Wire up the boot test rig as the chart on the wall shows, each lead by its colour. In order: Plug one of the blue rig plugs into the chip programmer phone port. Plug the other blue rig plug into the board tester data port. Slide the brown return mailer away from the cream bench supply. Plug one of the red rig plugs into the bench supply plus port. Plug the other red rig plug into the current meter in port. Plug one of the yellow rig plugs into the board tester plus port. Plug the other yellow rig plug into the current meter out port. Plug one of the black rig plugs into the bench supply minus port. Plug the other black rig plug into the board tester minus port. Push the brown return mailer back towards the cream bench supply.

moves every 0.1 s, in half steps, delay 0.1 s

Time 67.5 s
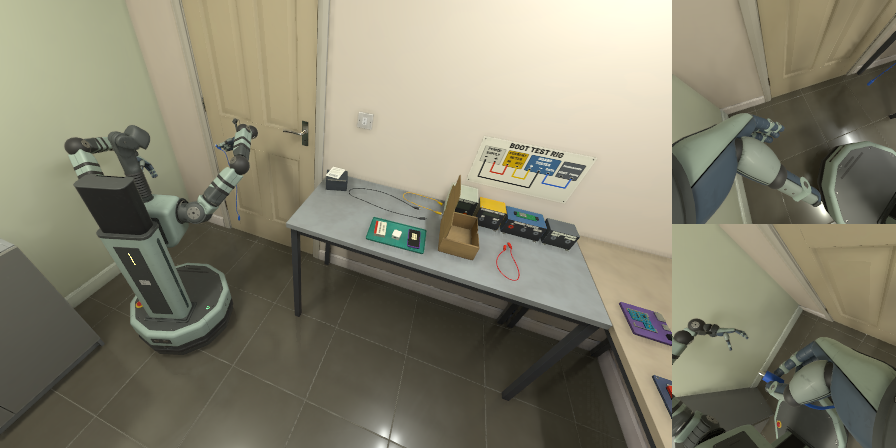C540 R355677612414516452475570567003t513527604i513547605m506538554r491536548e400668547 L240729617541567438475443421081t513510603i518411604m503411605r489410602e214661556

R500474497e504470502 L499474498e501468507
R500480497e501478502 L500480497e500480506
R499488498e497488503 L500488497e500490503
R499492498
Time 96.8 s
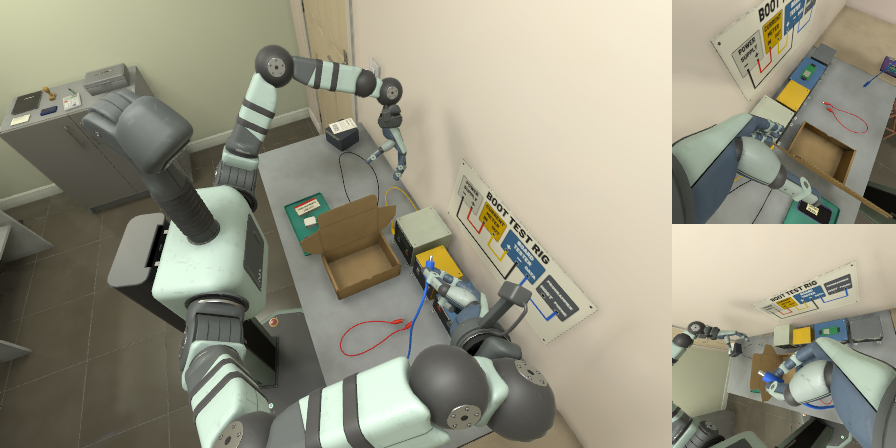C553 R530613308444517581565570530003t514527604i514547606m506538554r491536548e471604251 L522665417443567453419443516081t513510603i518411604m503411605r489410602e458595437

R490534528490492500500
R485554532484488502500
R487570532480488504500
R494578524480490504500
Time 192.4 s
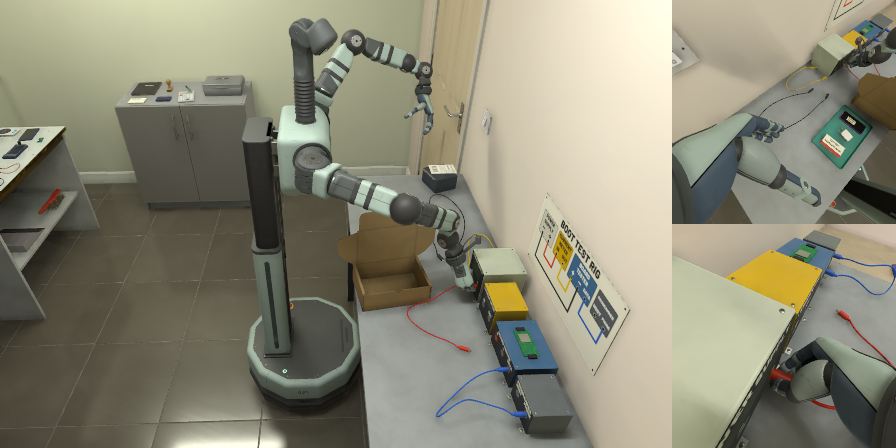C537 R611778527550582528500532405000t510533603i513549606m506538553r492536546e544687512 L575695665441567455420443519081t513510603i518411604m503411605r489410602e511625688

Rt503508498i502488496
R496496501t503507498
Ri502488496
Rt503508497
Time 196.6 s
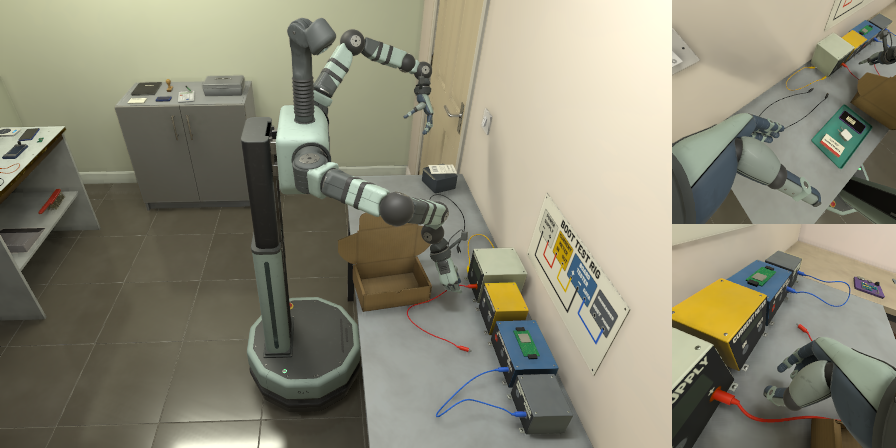C537 R591766512552584515489524403013t512521604i513558605m506536562r492534555e534678497 L574695665441567455420443519081t513510603i518411604m503411605r489410602e512625688

R447500414484520503500e488478489
R469504411484522503500e503480503
R490510405483524505500e512494513
R505516406483522505500
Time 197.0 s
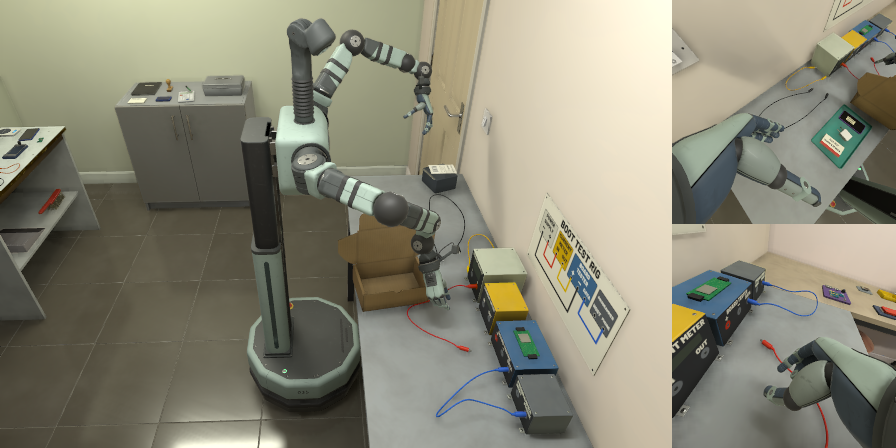C537 R582766493551586498474513404013t512521604i513558605m506536562r492534555e533675496 L574695665441567455420443519081t513510603i518411604m503411605r489410602e512625688

R510524417485520505500
R509530434489516503500
R507532460492510502500
R502530480
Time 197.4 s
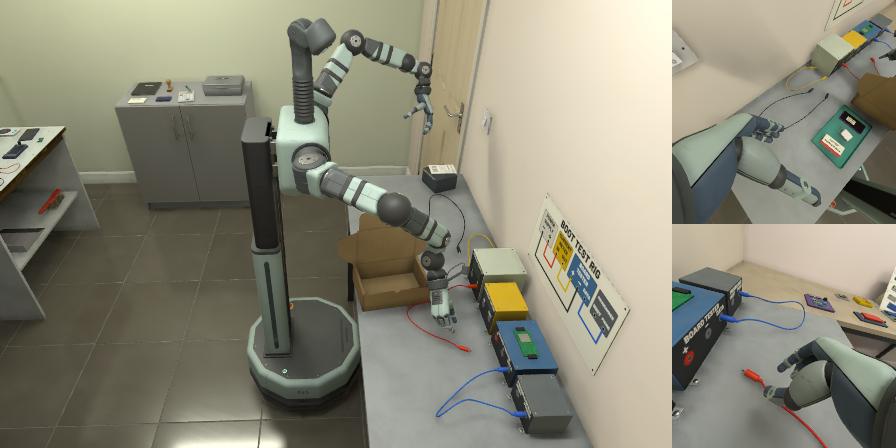C537 R584772476547587483461502408013t512521604i513558605m506536562r492534555e536680500 L575695665441567455420443519081t513510603i518411604m503411605r489410602e512625688

R498524494498502499500
R498516499
R498506501
hold
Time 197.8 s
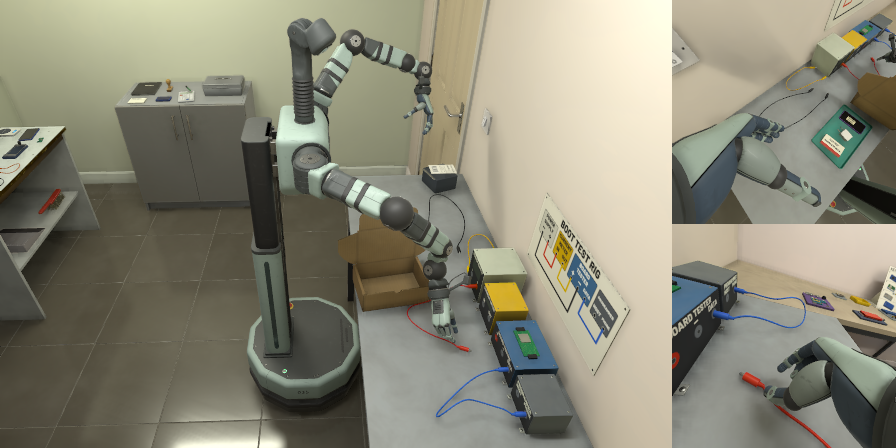C537 R584777474547586481460501408013t512521604i513558605m506536562r492534555e537683501 L575695665441567455420443519081t513510603i518411604m503411605r489410602e512625688

hold
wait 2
R505506496
R516514491502498499500
R525522486502496501500
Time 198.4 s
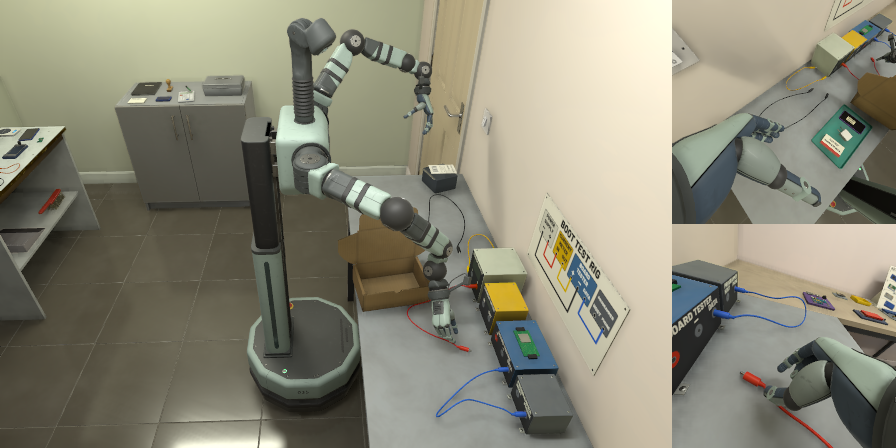C537 R585778474547586481460501408013t512521604i513558605m506536562r492534555e538685502 L574695665441567455420443519081t513510603i518411604m503411605r489410602e512625688

R529526485
R522524489500498500500
R511516495
R504506499
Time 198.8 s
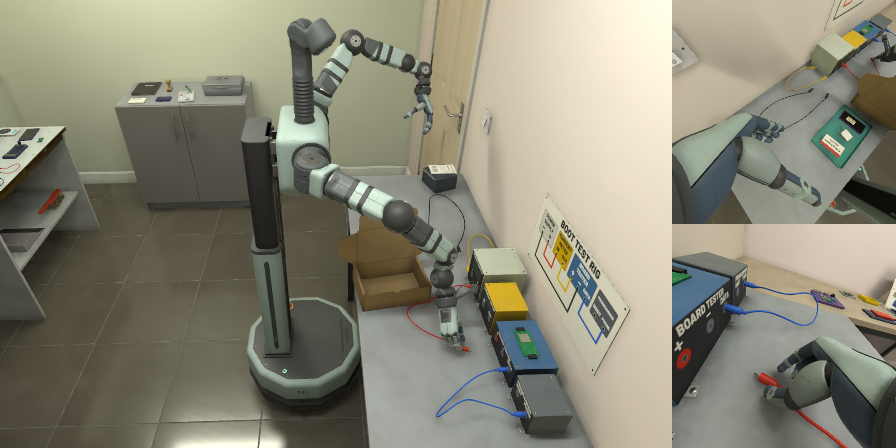C537 R590783471546587482462502408013t512521604i513558605m506536562r492534555e540690505 L575695665441567455420443519081t513510603i518411604m503411605r489410602e512625688

hold
hold
hold
hold
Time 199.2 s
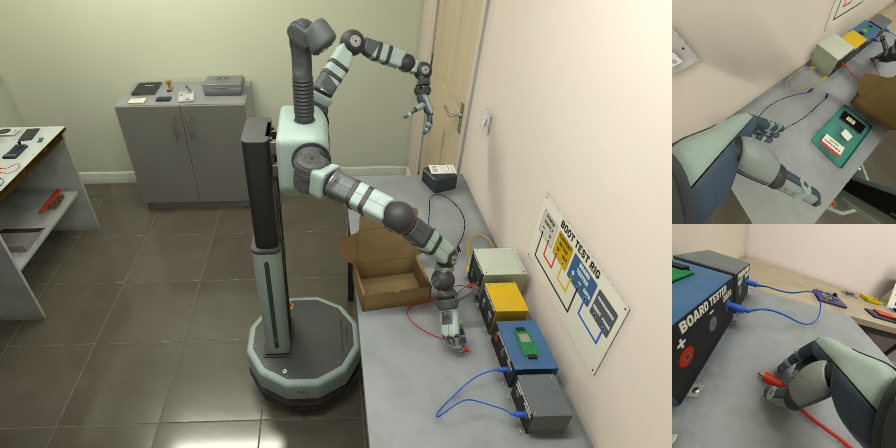C537 R591784471547587482462502408013t512521604i513558605m506536562r492534555e540690506 L575695665441567455420443519081t513510603i518411604m503411605r489410602e512625688

R498502499
R498506499
R496508499
R498508501
R498506501
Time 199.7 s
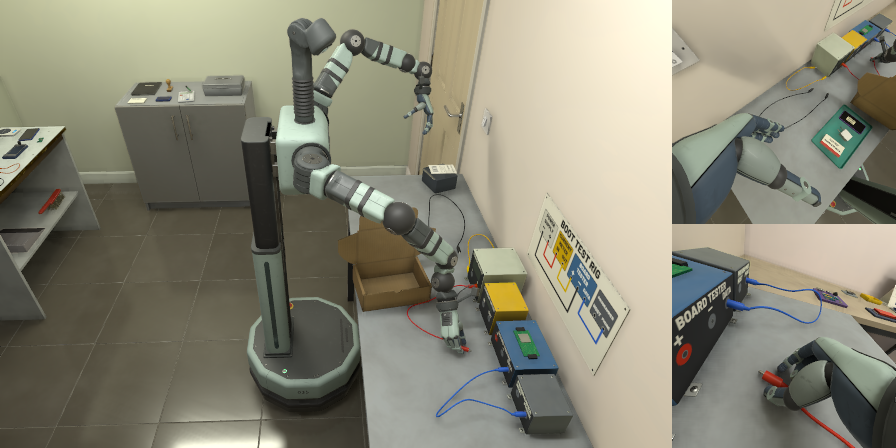C537 R591785471547587482462502408013t512521604i513558605m506536562r492534555e540691506 L575695665441567455420443519081t513510603i518411604m503411605r489410602e512625688

R498508501
R498510501
R498498501
hold
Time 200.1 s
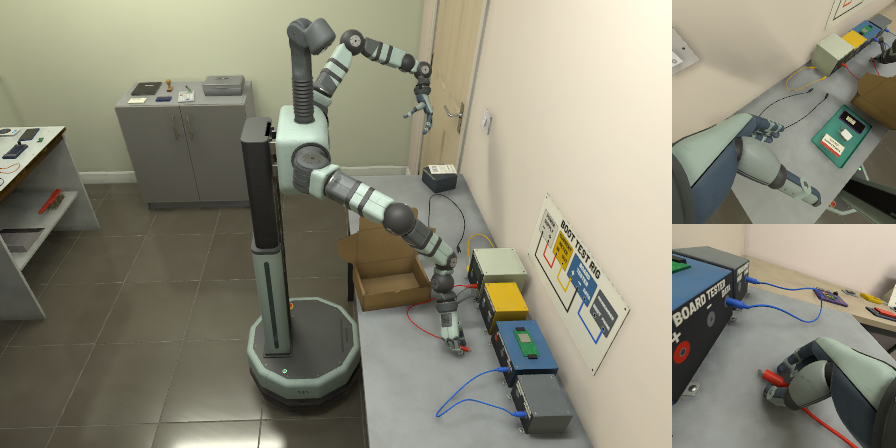C537 R591786471547586482462501408013t513521604i513557605m506536562r492534555e540692507 L574695666441567455420443520081t513510603i518411604m503411605r489410602e512625688

hold
hold
hold
hold
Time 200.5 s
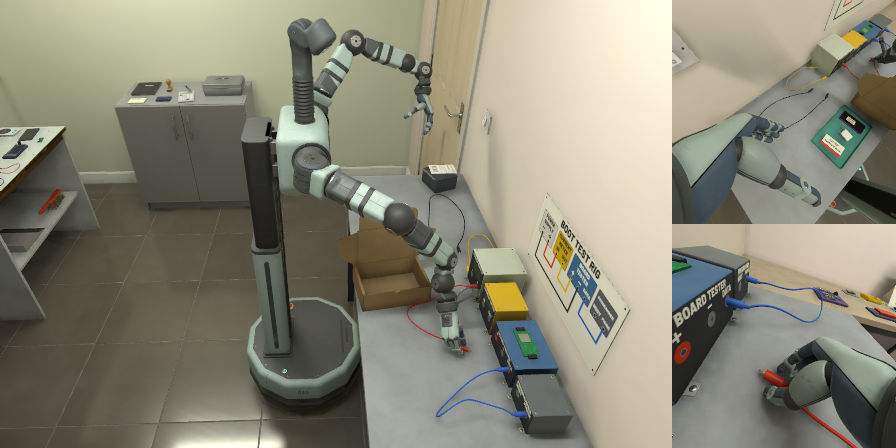C537 R591786471547587482462502408013t512521604i513557605m506536562r492534555e540692507 L575695665441567455420443519081t513510603i518411604m503411605r489410602e512625688

Rt500501500i500499500
Rt500504500i500496500
hold
Rt500504500i500495500
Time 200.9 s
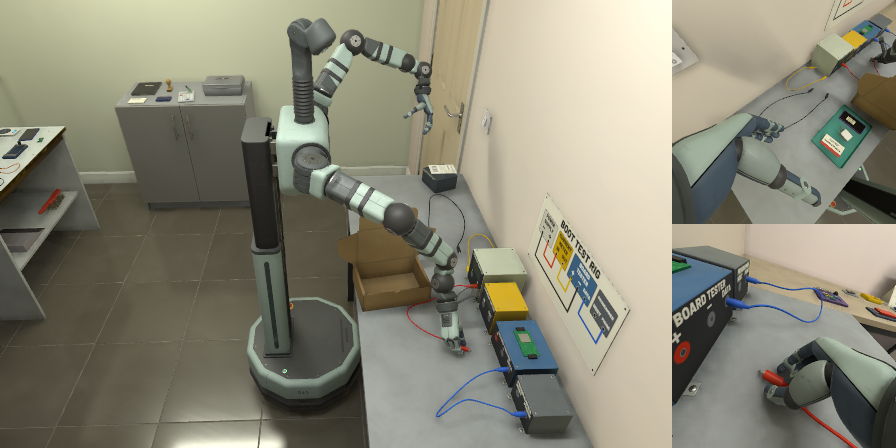C537 R591786471547587482462502408009t513524604i513555605m506536562r492534555e540692507 L575695665441567455420443519081t513510603i518411604m503411605r489410602e512625688

Rt500504500i500495500
Ri500495500
Rt500504500i501495500
Rt500504500i501495500
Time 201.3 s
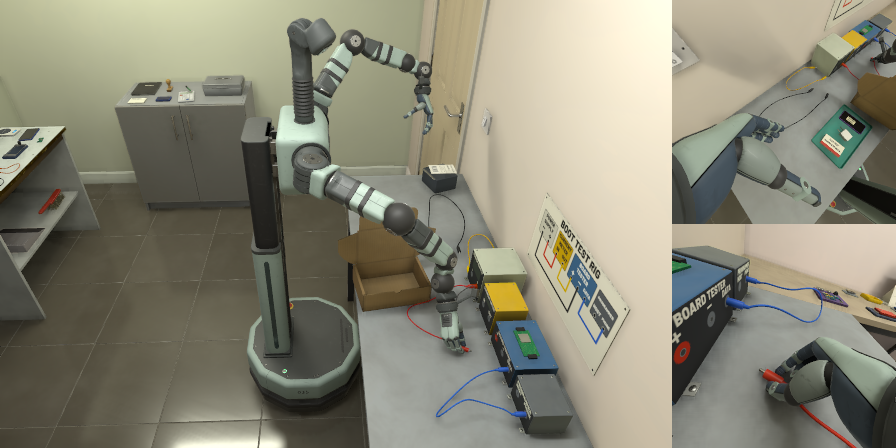C537 R591786471547587482462502408003t513527604i513551606m506536562r492534555e540692507 L575695665441567455420443519081t513510603i518411604m503411605r489410602e512625688

Rt500501499i500498499
R498500501t501505498i501494497m500500499r500500499
R498502501t501507498i501492497m500500497r500500497
Rt501505499i501495499
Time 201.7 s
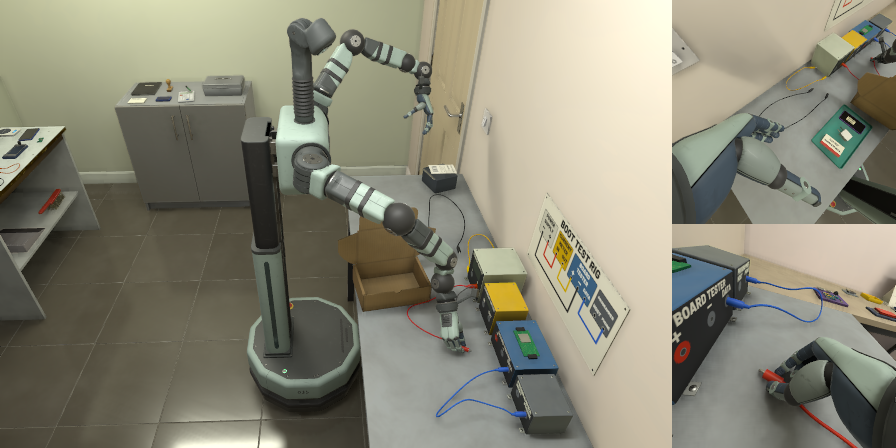C537 R591786471547587482462502408002t513528604i513549605m506536561r492534554e540692507 L575695665441567455420443519081t513510603i518411604m503411605r489410602e512625688

R496502501t500504499i500497499m500500497
Rt500505499i500496499m500500497r500500498
Rt500506498i501495498r500500498
Rm500500498r500500498
Rt500508498i501493498m500500498r500500498
R498502501t500507498m500500498r500501498
Rm500500498
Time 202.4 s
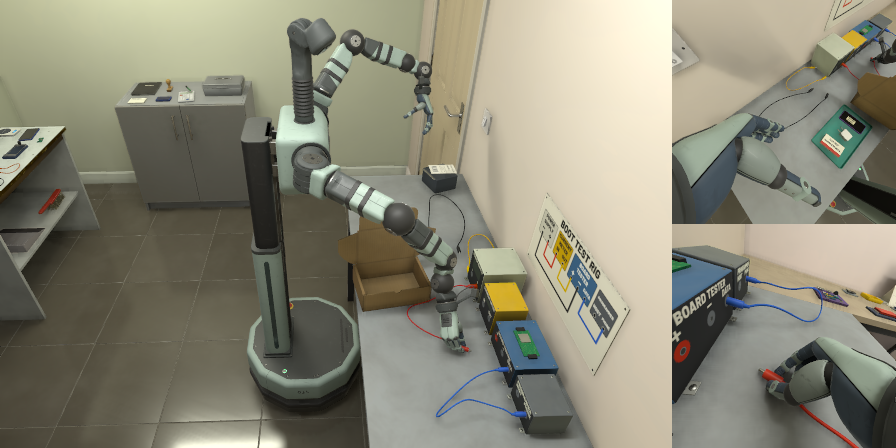C537 R591786471547587482462502408002t513528604i513549605m506536556r492535549e540692507 L574695665441567455420443519081t513510603i518411604m503411605r489410602e512625688

Rm500501498r500501498
hold
R498498501
R498494501
R498488501
R496474501500498500500t500505499i500496499
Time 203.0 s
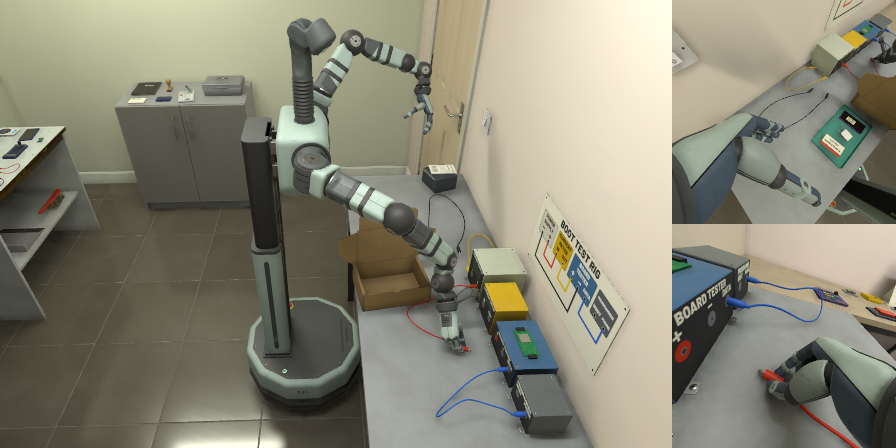C537 R591785471547587482462502408002t513528604i513549605m506537554r492535548e540691506 L575695665441567455420443519081t513510603i518411604m503411605r489410602e512625688

R498460507502496499500t500504499i500497499m500500501r500500501
R498454521504492499500m500500502r500500502
R502454539504486499500
R502456562506478498500t501504499m500499502r500500502
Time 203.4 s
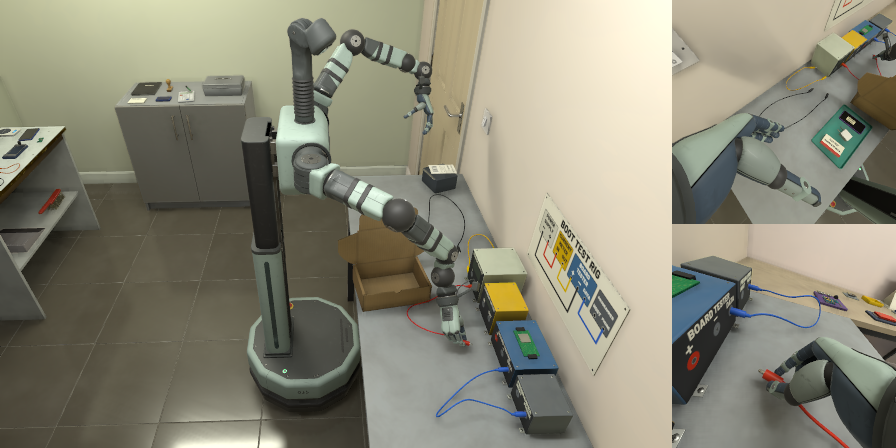C537 R591778474548587486466504406003t512528604i513550605m506537555r492535549e538683502 L574695665441567455420443519081t513510603i518411604m503411605r489410602e512625688

R505462578508472498500
R504466589508468500500
R505472591508468500500
R507482586508470498500
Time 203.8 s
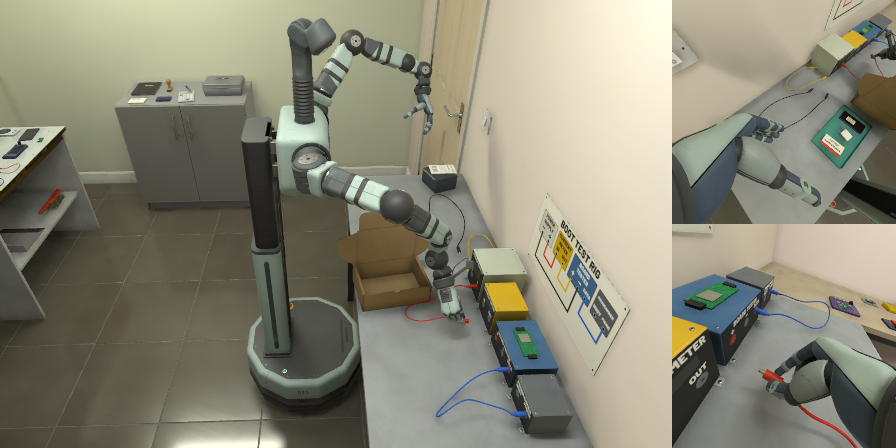C537 R592770491550587501486509401002t513528604i513550605m506536557r492535550e537675501 L575695665441567455420443519081t513510603i518411604m503411605r489410602e512625688

R510494572508474498500
R514510552506482500500
R519522534504488501500
R524530516502494499500
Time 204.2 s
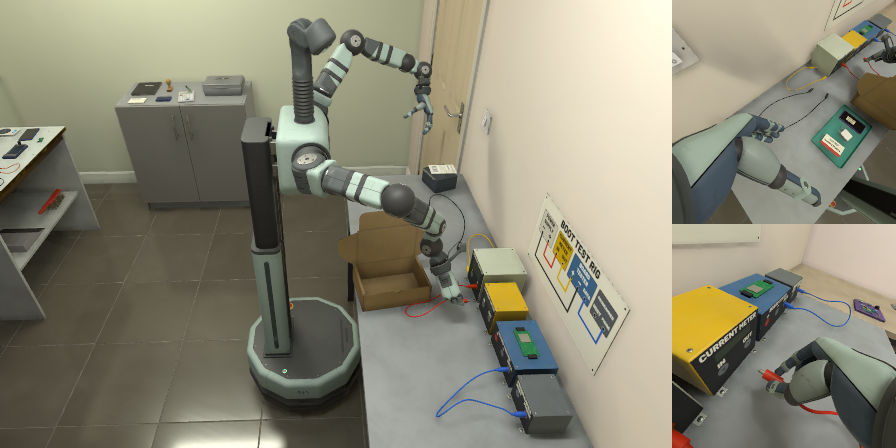C537 R595771505549586513502514401002t513528604i513550605m506536557r492535550e539675503 L574695665441567455420443519081t513510603i518411604m503411605r489410602e512625688

R529528506
R528522502
R523512501
R515504502
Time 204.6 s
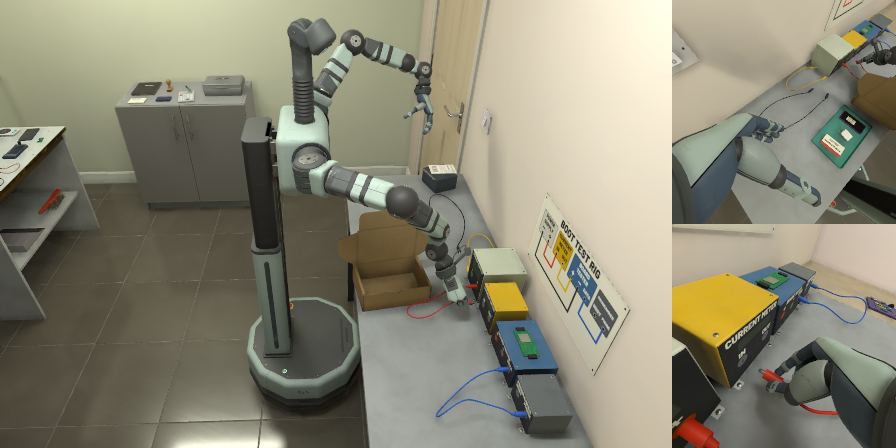C537 R602776506549586514504514401002t513528604i513550605m506536557r492535550e542679508 L575695665441567455420443519081t513510603i518411604m503411605r489410602e512625688

R506498500
R502498499
hold
hold
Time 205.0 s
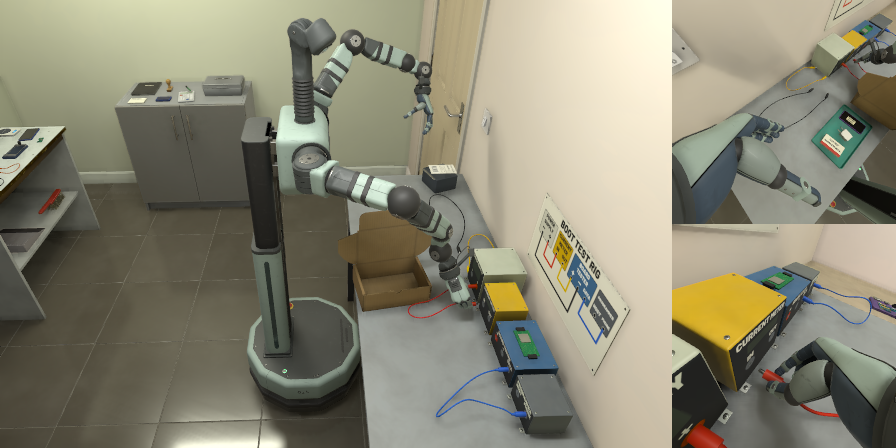C537 R603777506549586514504514401002t513528604i513550605m506536557r492535550e542679508 L575695665441567455420443519081t513510603i518411604m503411605r489410602e512625688

hold
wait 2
R502496499
R508496498501500498500
R510496499
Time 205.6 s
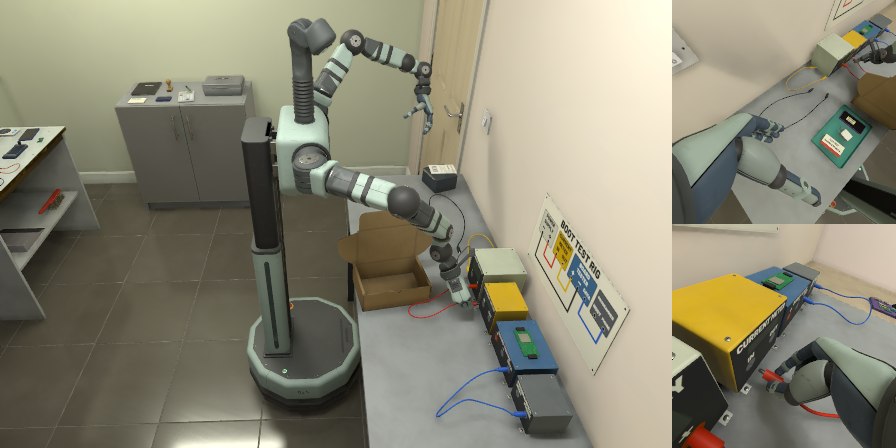C537 R604776506550586514504514401002t513528604i513550605m506536557r492535550e542679509 L575695665441567455420443519081t513510603i518411604m503411605r489410602e512625688

R508498500499500498500
R509498501499500498500
R508498500
R508498500
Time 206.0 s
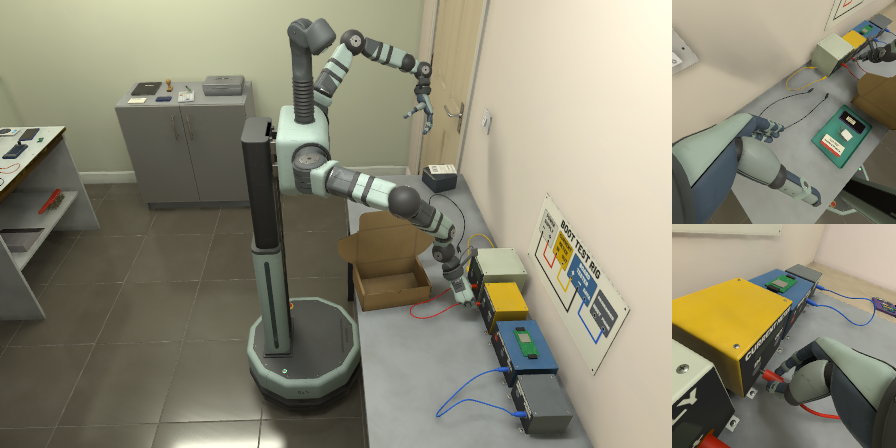C537 R607776506551585514504514401002t513528604i513550605m506536557r492535550e543680510 L575695665441567455420443519081t513510603i518411604m503411605r489410602e512625688

R509498501
R507498504
hold
hold
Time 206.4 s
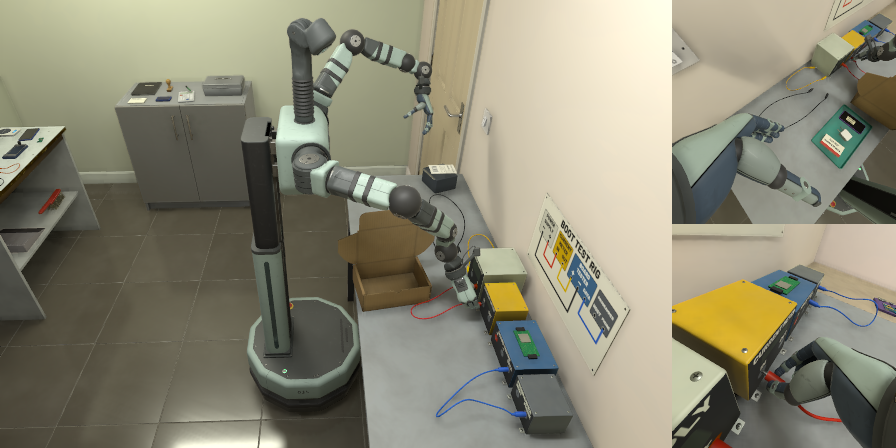C537 R608776506551585514504514401000t513530604i514547605m506536557r492535550e544680511 L575695665441567455420443519081t513510603i518411604m503411605r489410602e512625688

Rt500501500i500498500
Rt500501500i500498500
Rt500502499i501497499
Rt500504499i501495498m500501499r500500499
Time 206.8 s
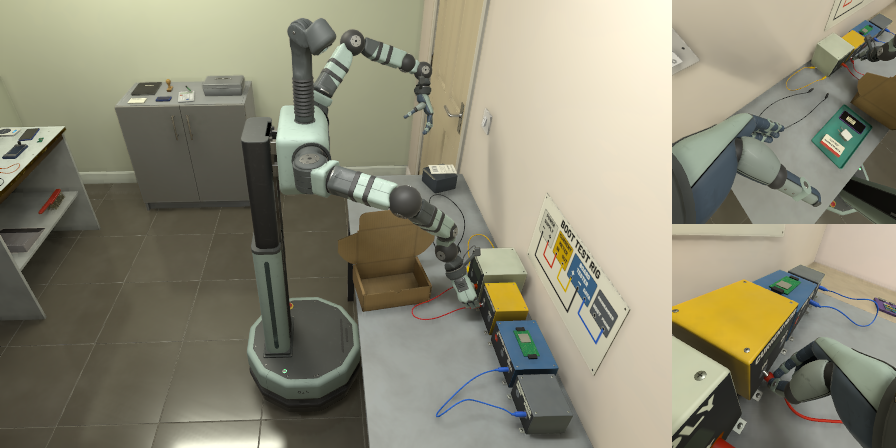C537 R608776506551585514504514401000t513533603i514544604m506536557r492535550e544680511 L575695665441567455420443519081t513510603i518411604m503411605r489410602e512625688

Rt500504499
Ri500496499m500501498r500500498
Rt500502499i500498499m500500499r500500499
Rt500496501i500504501m500500502r500499502
Rt500490501i499511501m499500504r500499505
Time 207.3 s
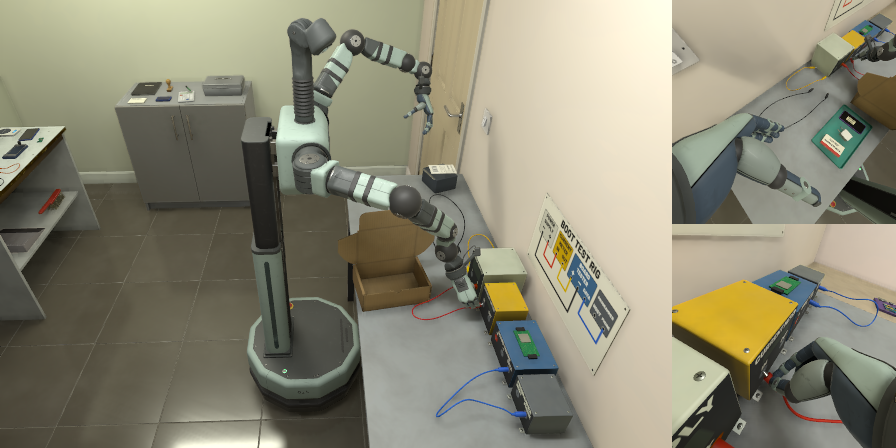C537 R608776506551585514504514401000t513533603i514543604m506537555r492535549e544680511 L575695665441567455420443519081t513510603i518411604m503411605r489410602e512625688

Rt500488501i499513501m499499506
Rr500500504
Ri499506501m500499503r500500503
Rm500500502
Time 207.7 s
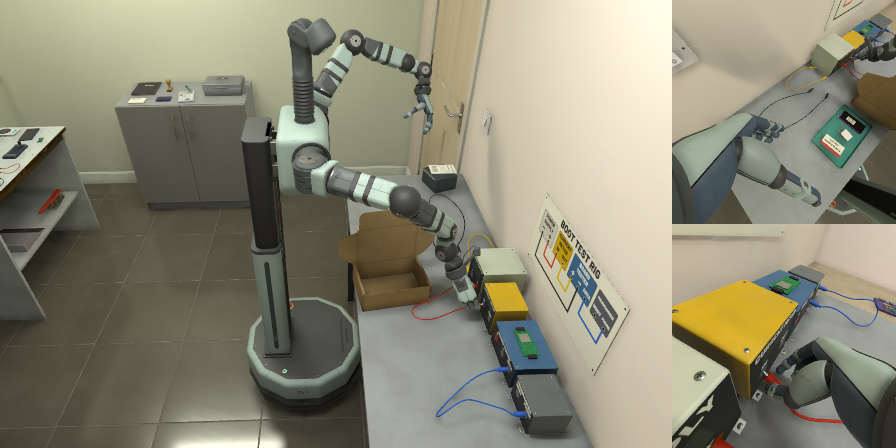C537 R608776506551585514504514401011t513522604i513556605m505536561r492534554e544680511 L575695665441567455420443519081t513510603i518411604m503411605r489410602e512625688

hold
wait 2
R496496499
R491494499
R483490499
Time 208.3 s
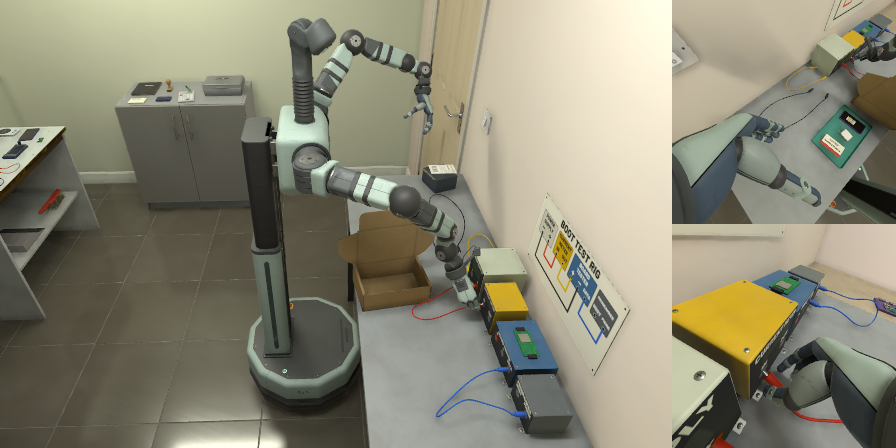C537 R608776506551585514504514401013t513521604i513558606m505536562r492534556e543680510 L575695665441567455420443519081t513510603i518411604m503411605r489410602e512625688

R475486499501500502500
R474482497
R480486496
R487492498
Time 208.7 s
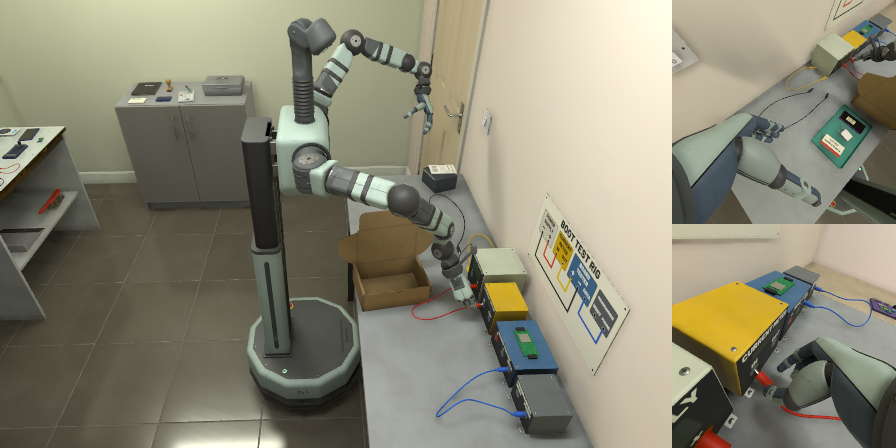C537 R604773506550585514504514401013t513521604i513558606m505536562r492534556e542677507 L575695665441567455420443519081t513510603i518411604m503411605r489410602e512625688

hold
R496498501
hold
hold
hold
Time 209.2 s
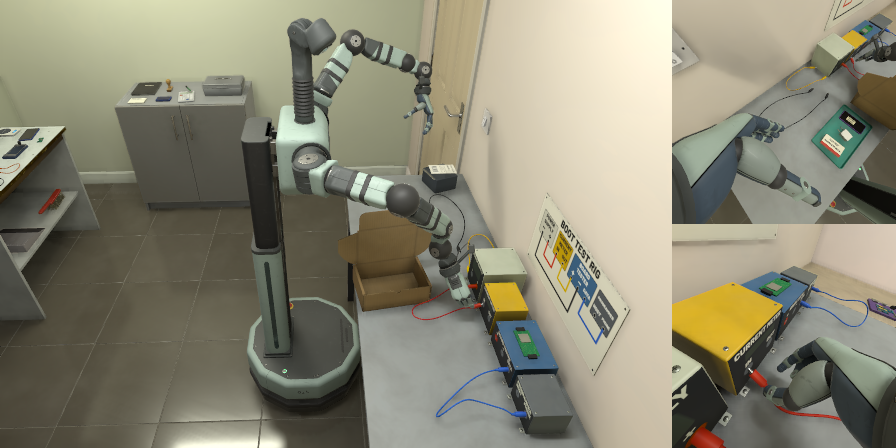C537 R603773506550585514504514401013t513521604i513558606m505536562r492534556e541676507 L575695665441567455420443519081t513510603i518411604m503411605r489410602e512625688

R502504499500500494500
R506512500500500485500
R511522501501500475500
R513526502501500468500
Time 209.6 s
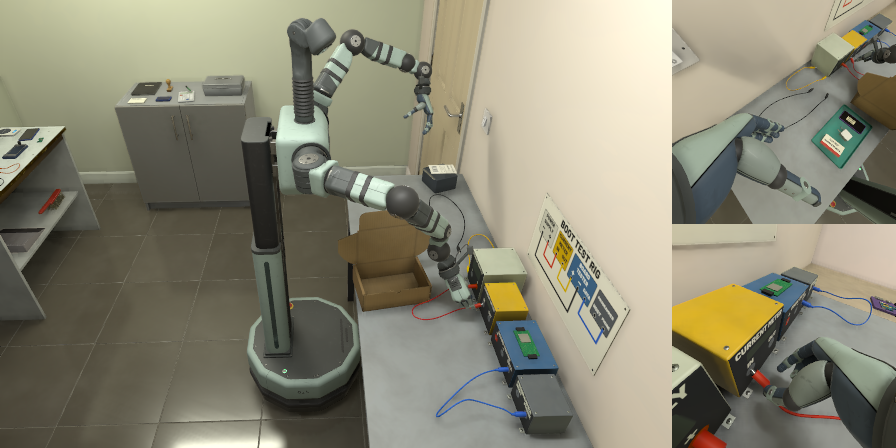C537 R605775506558580514505514401013t513521604i513558606m505536562r492534556e541679507 L575695665441567455420443519081t513510603i518411604m503411605r489410602e512625688

R511526501501502470500
R509522501502502479500
R504516501500500487500
R498510501
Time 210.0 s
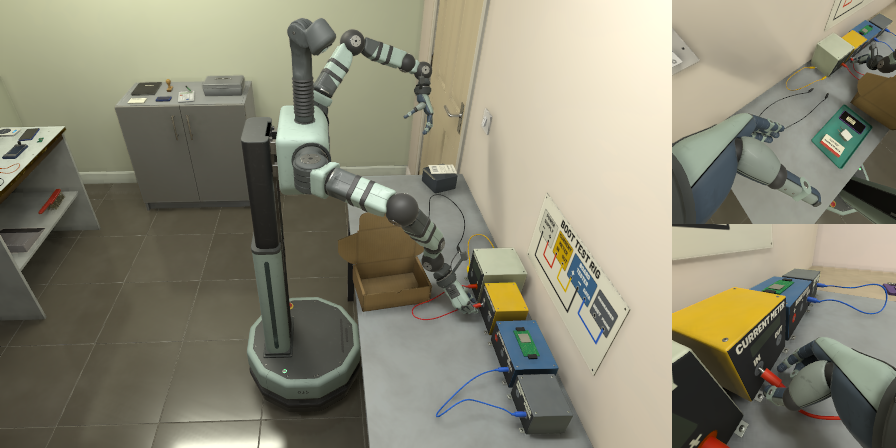C537 R607780506570570514506514401013t513521604i513558606m505536562r492534556e542685508 L575695665441567455420443519081t513510603i518411604m503411605r489410602e512625688

hold
R498500501
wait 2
Ri500497500
Rt499504501i500493500
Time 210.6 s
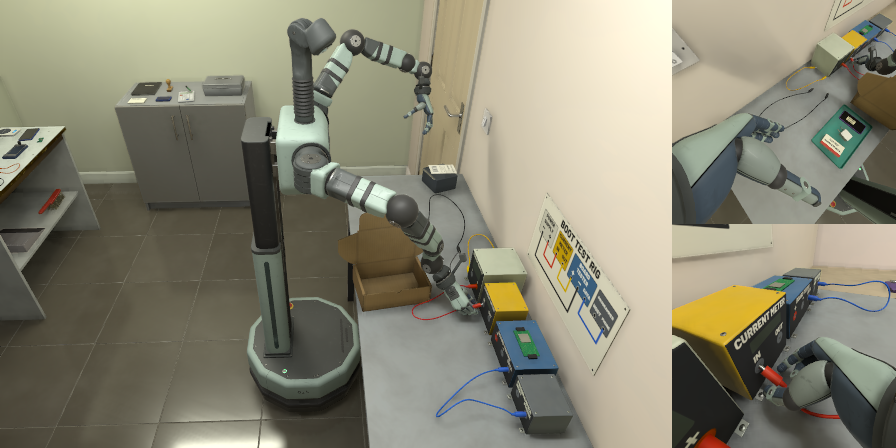C537 R607781506570570514507514401013t513521604i513558606m505536562r492534556e542686508 L575695665441567455420443519081t513510603i518411604m503411605r489410602e512625688

hold
Rt500504500i501493499
Rt500506500i501493500
Rt500506500
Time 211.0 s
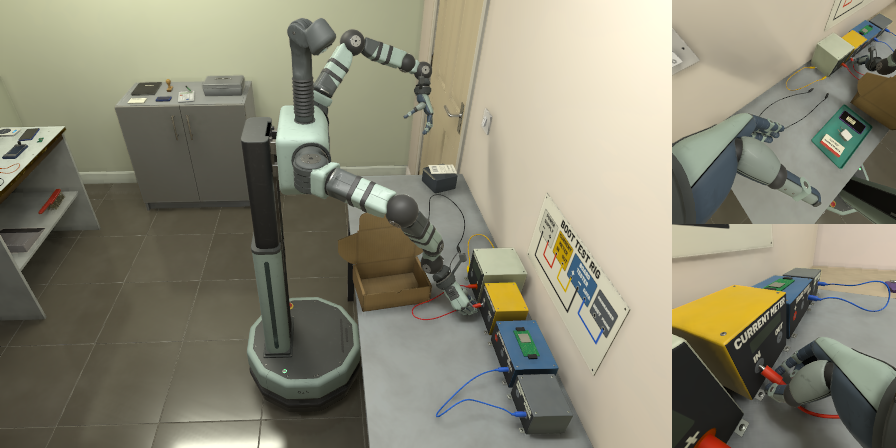C537 R607781506570570514507514401005t513526605i513550606m505536563r492534556e542686508 L575695665441567455420443519081t513510603i518411604m503411605r489410602e512625688

Ri500495500
Rt501503499i501495498m500500499r500500499
Rt501507497i501491496m500500497r500500497
Rt501508497
